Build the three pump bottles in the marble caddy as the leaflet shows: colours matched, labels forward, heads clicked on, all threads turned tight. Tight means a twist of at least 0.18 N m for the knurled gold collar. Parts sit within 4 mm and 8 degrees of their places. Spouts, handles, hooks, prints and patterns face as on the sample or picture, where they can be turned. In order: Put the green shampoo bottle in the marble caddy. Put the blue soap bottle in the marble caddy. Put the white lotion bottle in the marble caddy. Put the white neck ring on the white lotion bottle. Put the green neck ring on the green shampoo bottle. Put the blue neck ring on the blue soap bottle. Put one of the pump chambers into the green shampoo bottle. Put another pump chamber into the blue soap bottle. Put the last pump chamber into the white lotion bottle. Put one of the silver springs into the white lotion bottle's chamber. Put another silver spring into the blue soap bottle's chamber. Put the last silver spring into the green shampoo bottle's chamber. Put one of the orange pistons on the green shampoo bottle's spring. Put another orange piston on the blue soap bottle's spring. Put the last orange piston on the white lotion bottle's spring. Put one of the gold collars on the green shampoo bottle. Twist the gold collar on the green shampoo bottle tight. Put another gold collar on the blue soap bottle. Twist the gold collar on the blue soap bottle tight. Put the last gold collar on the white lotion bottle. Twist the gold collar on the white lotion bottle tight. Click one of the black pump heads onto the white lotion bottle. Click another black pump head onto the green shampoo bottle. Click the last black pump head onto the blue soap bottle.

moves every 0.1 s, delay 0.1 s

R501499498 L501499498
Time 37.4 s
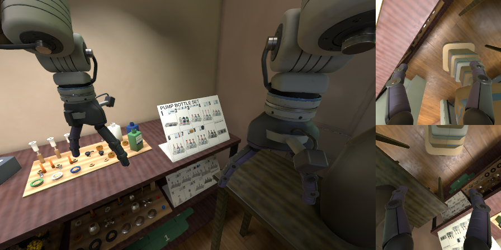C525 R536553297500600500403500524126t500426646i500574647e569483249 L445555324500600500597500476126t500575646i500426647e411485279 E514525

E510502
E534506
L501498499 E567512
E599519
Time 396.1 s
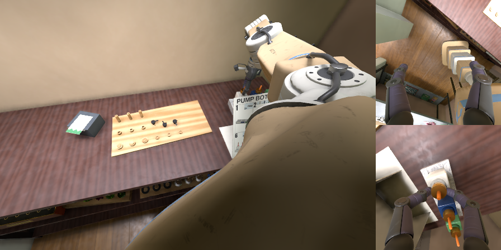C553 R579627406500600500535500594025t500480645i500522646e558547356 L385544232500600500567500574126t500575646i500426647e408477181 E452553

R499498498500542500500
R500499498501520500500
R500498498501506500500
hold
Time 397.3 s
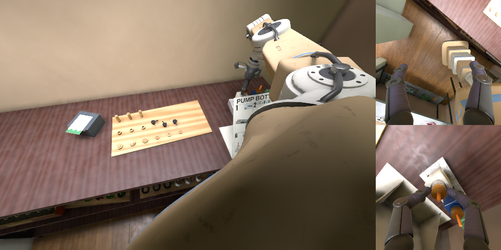C553 R579628406500600500543500591032t500476646i500525646e563544355 L385544232500600500567500574126t500575646i500426647e408477181 E452553

R500498497501449500500
R500498497500449500500t500499500
R500497497500448500500
R499497498500449500500
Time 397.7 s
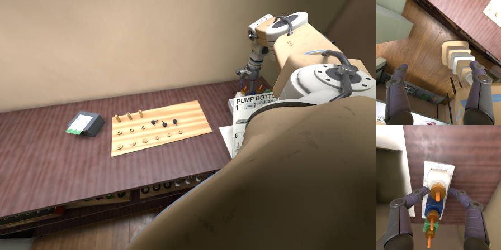C553 R579628406500600500467500594041t500470646i500529646e568540354 L385544231500600500567500574126t500575646i500426647e407477181 E452553

R500498498501450500500
R500498498501449500500
R500498497500449500500e498501501
R500498498500449500500
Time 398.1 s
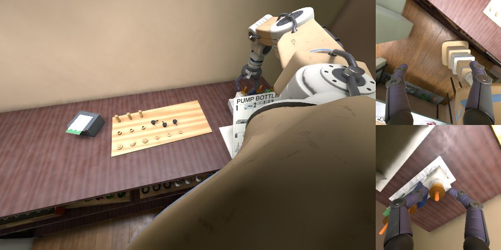C553 R579628406500600501411500545041t500471646i500529646e571538353 L385544231500600500567500574126t500575646i500426647e407477181 E452553

R500498498500448500500e495503501
R500498498500449500500
R500498497500448499500e496502501
R500498497501449500500
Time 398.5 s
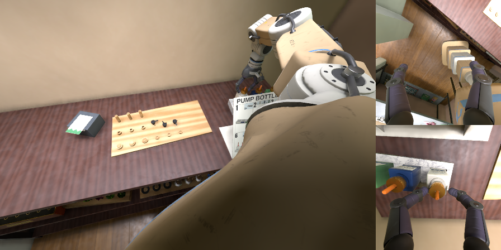C553 R579627406500600500405500470041t500471646i500529646e570538354 L385544231500600500567500574126t500575646i500426647e407477181 E452553

R500498497500450500500e497502500
R500498498500448500500
R499498498500449500500e495502501
R500498498501449500500
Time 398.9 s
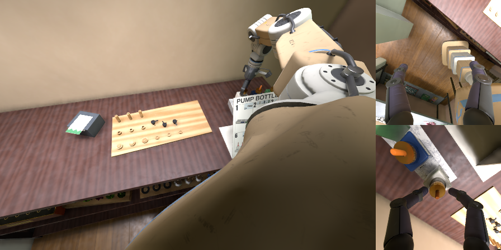C553 R579627406500600500452500412041t500471646i500529646e570539354 L385544231500600500567500574126t500575646i500426647e407477181 E452553

R500498498501449500500e499501501
R500498498500448500500
R500498498500448500500e494502502
R500497498501450500500e498503501
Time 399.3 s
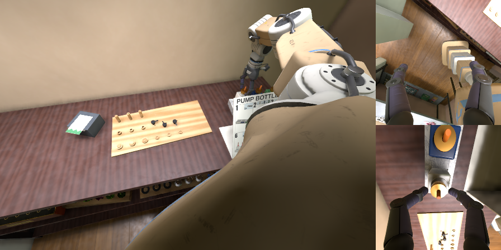C553 R579628406500600500528500404041t500471646i500529646e570539354 L385544231500600500567500574126t500575646i500426647e407477181 E452553

R500498497501449500500
R501498497500449499500
R500498498500451500500e495501502
R499498498500470500500
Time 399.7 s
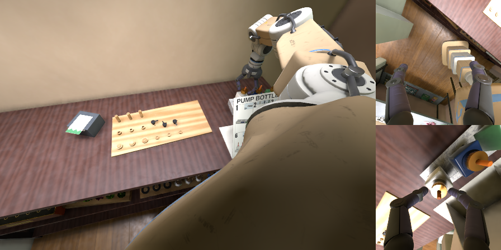C553 R579627406500600500586500450041t500471646i500529646e570538354 L385544231500600500567500574126t500575646i500426647e407477181 E452553

R500498498500489500500
hold
hold
hold
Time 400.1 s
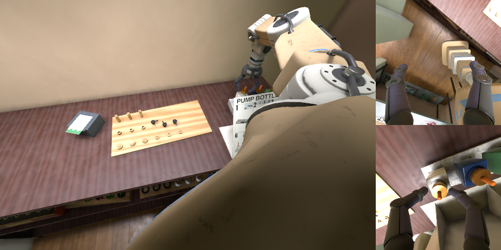C553 R579627406500600500597500474041t500471646i500529646e569539354 L385544231500600500567500574126t500575646i500426647e408477181 E452553

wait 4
R500498497t500505500i500496500
R501498497
Ri500496500
Rt500504500i500496500
Rt500504500i500496500
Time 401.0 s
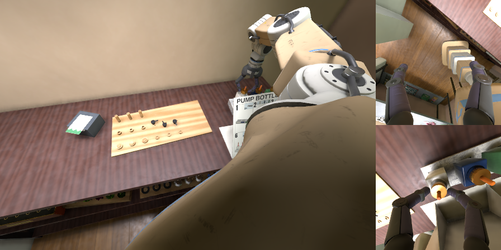C553 R579627406500600500597500474033t500475646i500526646e570539354 L385544231500600500567500574126t500575646i500426647e407477181 E452553

R500498497500503500500t500504500i500496500
R500498497500521500500t500501500i500498500
R500499498500541500500t500506498i500490497
R500499498500550500500t500511496i500483494
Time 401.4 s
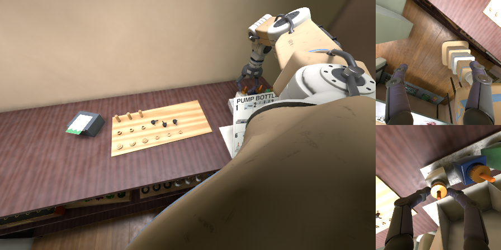C553 R579627406500600500592500461029t500478646i500524647e569539354 L385544231500600500567500574126t500575646i500426647e408477181 E452553

R500498498500552500500t500513495i500481493
R500498497500552500500t500513495i500481493
R500498497500552500500
R500498497500551500500
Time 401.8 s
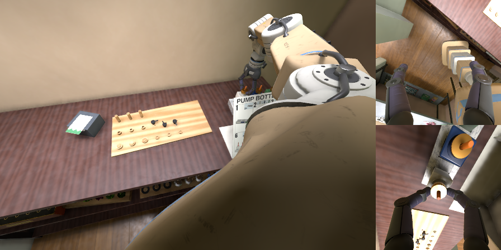C553 R579627406499600500540500408026t500479645i500522646e566542355 L385544231500600500567500574126t500575646i500426647e408477181 E452553

R499498497500552500500
R499498497500553500500
R500498497500552499500
R500498498500552499500
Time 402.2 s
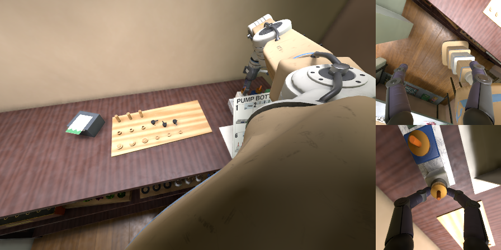C553 R579628406499600500464500407026t500479645i500522646e562545355 L385544231500600500567500574126t500575646i500426647e408477181 E452553

R500498497500551500500e501499500
R500498497500552500500
R500498497500552500500
R499498498501551500500e500500500
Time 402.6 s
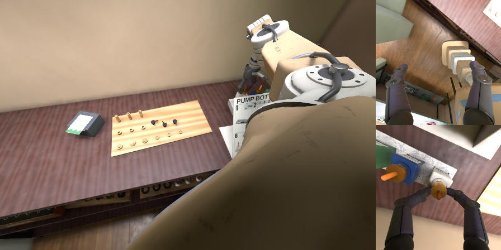C553 R579628406500600500409500459026t500479645i500522646e561546356 L385544231500600500567500574126t500575646i500426647e407477181 E452553

R500498498501552500500
R500498497500552500500
R500498497500553500500
R499498497500552500500
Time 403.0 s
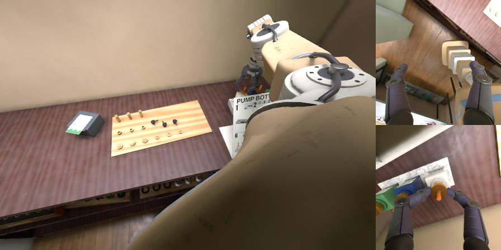C553 R579628406500600500406500534026t500479645i500522646e561546356 L385544231500600500567500574126t500575646i500426647e408477181 E452553

R499498497500552500500e502498500
R500498497500553500500
R500498497500552500500e501499500
R500498497500552500500
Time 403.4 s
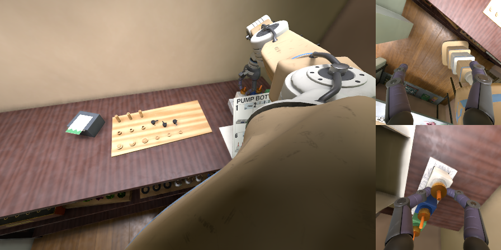C553 R579628406500600500458500591026t500479645i500522646e561546356 L385544231500600500567500574126t500575646i500426647e407477181 E452553

R500498497501552500500
R499498497501552500500e500500500
R499498497500551500500
R500498498500552501500t500511497i500483495
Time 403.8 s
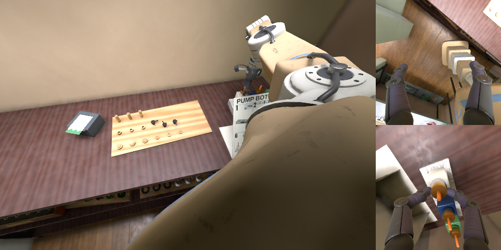C553 R579628406501600500534500594026t500479645i500522646e560546356 L385544231500600500567500574126t500575646i500426647e408477181 E452553

R500498498500549500500t500512496i500481494
R500498497500530500500e501499500
R500498497501511500500
Rt500511497i500484495
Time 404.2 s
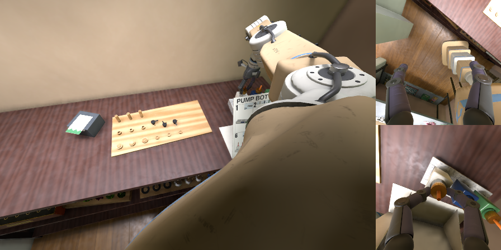C553 R579628406500600500583500555026t500479646i500522646e561546356 L385544231500600500567500574126t500575646i500426647e408477181 E452553

R500498497500500500500t500507498i500490497
Rt500505499i500492498
hold
Rt500506498i500492498
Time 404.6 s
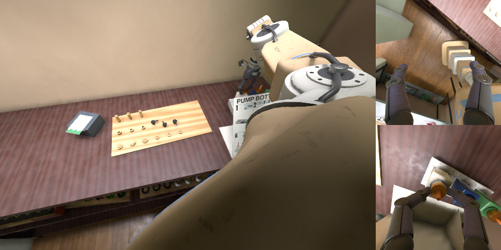C553 R579628406500600500584500554027t500478646i500522646e561546356 L385544231500600500567500574126t500575646i500426647e407477181 E452553

hold
hold
hold
R500498496
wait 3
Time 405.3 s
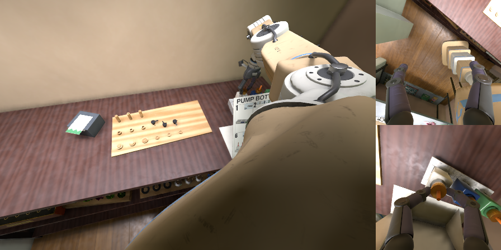C553 R580628405500600500584500554027t500478646i500522646e561546356 L385544231500600500567500574126t500575646i500426647e407477181 E452553

R500498498500499500500t500503499i500496499
R500498498500495500500t500499500i500499500
R500498497500478500500t500498500i500502500
R500498497500460500500t500496500i500504500
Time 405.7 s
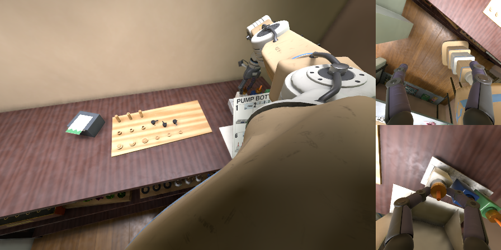C553 R580628406500600500583500556029t500477646i500523646e561546356 L385544231500600500567500574126t500575646i500426647e407477181 E452553

R499498497500452500500t500494500i500507500e509494499
R500498497501449500500i500505500
R500498498501448500500
R500498497500448500500
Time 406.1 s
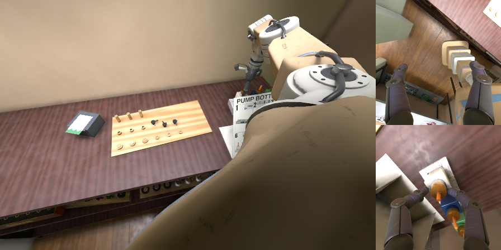C553 R580628406500600500529500596040t500471646i500528647e567542355 L385544231500600500567500574126t500575646i500426647e408477181 E452553

R499498497500448500500
R499498498500448500500
R500498498500448500500
R500498497500449500500
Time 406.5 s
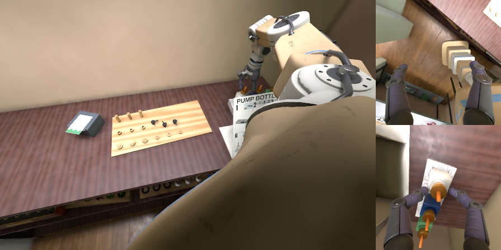C553 R579628406500600500453500588042t500470646i500529647e569540354 L385544231500600500567500574126t500575646i500426647e407477181 E452553

R500497497500448500500
R500497498500449500500e496501501
R500498498500448500500
R500498498500447500500e497501501
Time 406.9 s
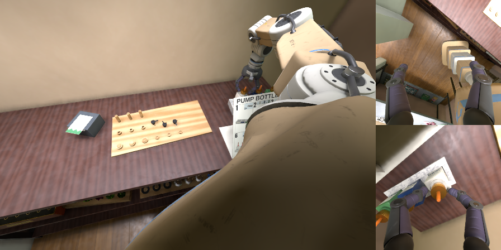C553 R579628406500600500405500531042t500470646i500529647e570539354 L385544231500600500567500574126t500575646i500426647e407477181 E452553

R500498498500447500500e497501500
R500498498501448500500e498504501
R500498497501448500500
R500498497500448500500
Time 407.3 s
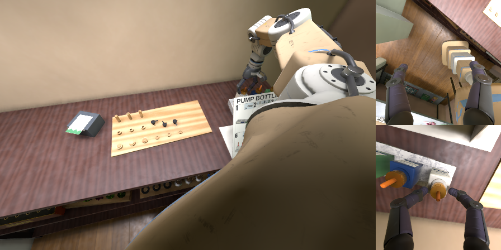C553 R579628406500600500411500454042t500470646i500529647e570539354 L385544231500600500567500574126t500575646i500426647e407477181 E452553

R499497498500447500500e495501502
R499498498500449500500
R500498498500448500500e496501501
R500498498501449500500e499502501
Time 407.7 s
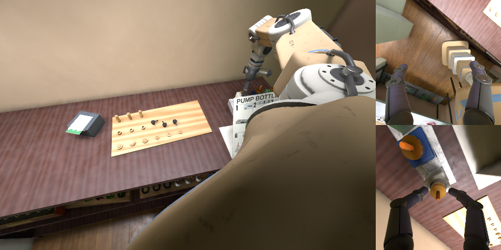C553 R579628405500600500469500405042t500470646i500529647e570539354 L385544231500600500567500574126t500575646i500426647e407477181 E452553

R501498497501449500500
R501498497500448500500e496502501
R500498498500448500500
R499498498501448500500e497503501
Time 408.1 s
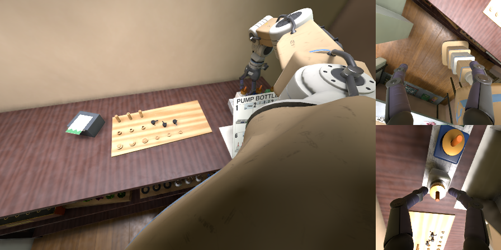C553 R579628405500600500544500410042t500470646i500529647e570539354 L385544231500600500567500574126t500575646i500426647e407477181 E452553

R500497498501447500500
R501498497500452500500
R500498497500470500500
hold
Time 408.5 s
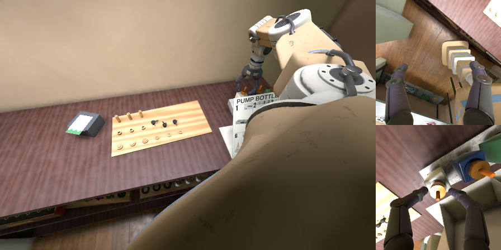C553 R580628405500600500594500466042t500470646i500529647e570539354 L385545231500600500567500574126t500575646i500426647e407477181 E452553

R500498498
hold
hold
hold
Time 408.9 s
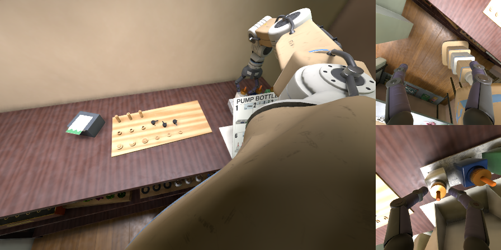C553 R579628406500600500597500475042t500470646i500529647e570539354 L385545231500600500567500574126t500575646i500426647e407477181 E452553

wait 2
Rt500505500i500495500
hold
Rt500505500i500495500
Rt500505500i500495500
Rt500505500i500495500
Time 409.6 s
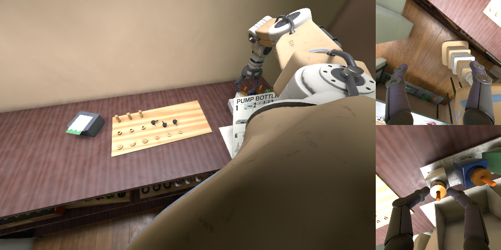C553 R579628406500600500597500475033t500475646i500525647e570539354 L385545231500600500567500574126t500575646i500426647e407477181 E452553

Rt500501500i500495500
Rt500503499i500496499
Rt500508497i500488496
Rt500514495i500482493
Rt500514495i500481493
R500498498500511500500t500514495i500481493
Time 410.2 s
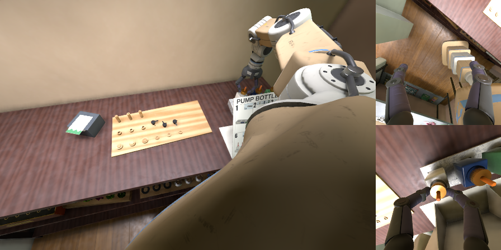C553 R579628406500600500597500475027t500478646i500521646e570539354 L385545231500600500567500574126t500575646i500426647e407477181 E452553

R500498498500532500500
R499498498500547500500t500513496
R499498497500551500500
R500498497500552500500
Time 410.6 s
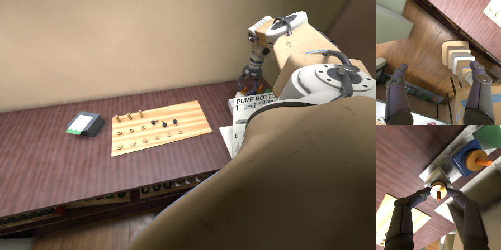C553 R579629406500600500573500431026t500478646i500521646e569541354 L385545231500600500567500574126t500575646i500426647e407477181 E452553

R500498497500552500500
R500498497500551500500
R499498497500551500500e481512503
R499498497500551500500
